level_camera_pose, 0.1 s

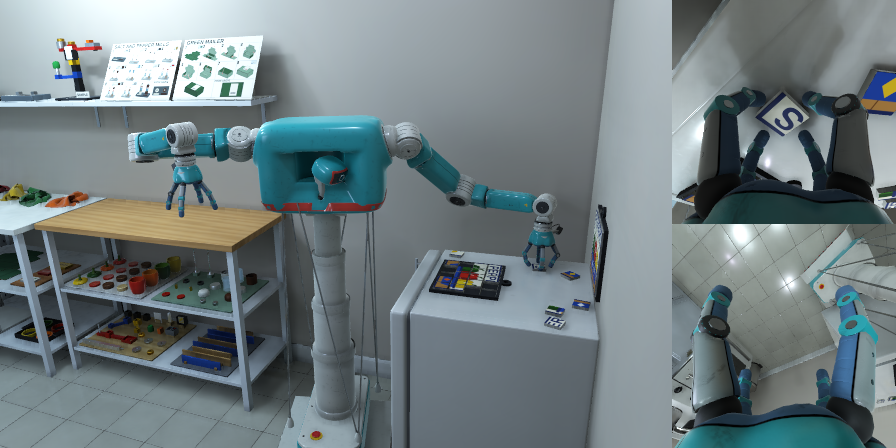R -450 422 1507, 0 100 0, 99 0 -14, 126, tips 0 -73 123, 72 0 123, 0 72 123, -72 0 123. L 682 736 1701, -1 100 -1, 97 0 -25, 56, tips 0 35 123, 35 0 123, 0 -34 123, -34 0 123. Base. Camera 756, -1 31 95, 100 4 0
R388605627500600500599500486126t500500500i500500500m500500500r500500500 L671684675499600499597500475056t500500500i500500500m500500500r500500500 B500500500

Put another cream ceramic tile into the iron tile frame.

L671686675
